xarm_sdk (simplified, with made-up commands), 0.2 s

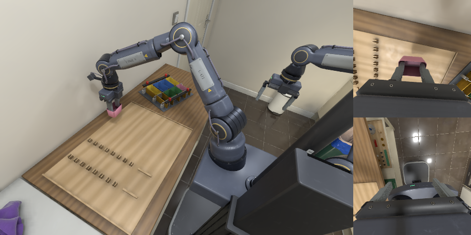R 304 52 283, 0 0 -100, 0 -100 0, 110. L 12 711 128, 0 0 -100, 99 11 0, 41. Base. Camera -434 251 695, 68 21 -70, 43 -89 15
right.set_servo_cartesian([304.4, 52.2, 283.4, 179.8, 0.1, 0.0])
right.set_gripper_position(850)
left.set_servo_cartesian([12.3, 710.9, 127.9, 179.8, -0.2, 96.1])
left.set_gripper_position(319)
base.move(0.0, 0.0, 0.0)

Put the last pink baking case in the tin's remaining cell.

right.set_servo_cartesian([304.4, 52.3, 283.5, 179.9, 0.1, 0.0])
left.set_servo_cartesian([56.1, 694.8, 128.3, 179.9, -0.1, 105.6])
left.set_gripper_position(333)
base.move(0.2, 0.0, 0.0)
